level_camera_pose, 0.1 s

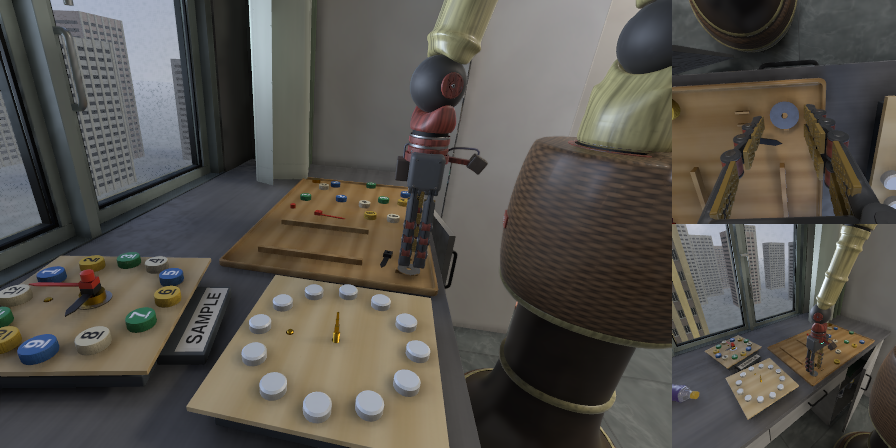R 155 275 551, 0 100 0, -19 0 -98, 51. Base. Camera 334, 2 39 92, 100 -5 0
R539569388500600500481500402051 B500500500

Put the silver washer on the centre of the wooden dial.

R539573388500600500481500402051
